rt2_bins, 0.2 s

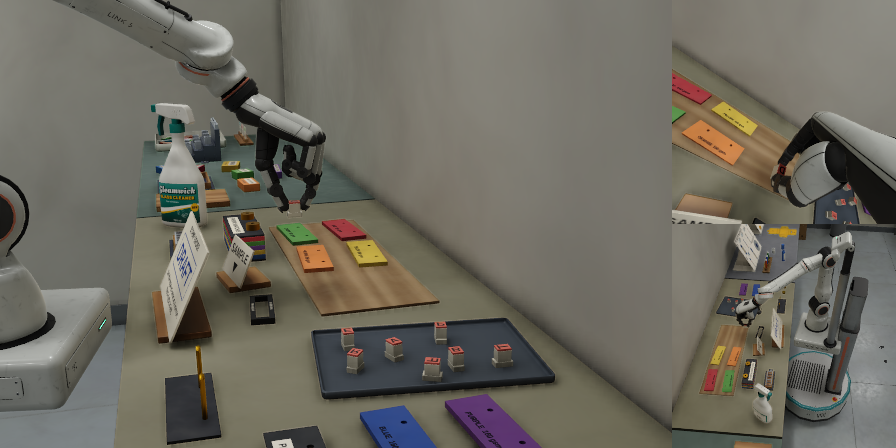R 498 250 164, 1 0 -100, 100 9 1, 4, tips 21 48 176, 22 84 178, 10 64 89, -15 61 80, -31 59 72. Base. Camera 519 -1075 464, 4 97 -25, 100 -5 -3

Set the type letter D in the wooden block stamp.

0 101 156 126 128 128 128 255 128 128 128 128 128 128 128 128 128 128 128 128 128 128 128 128 128 128
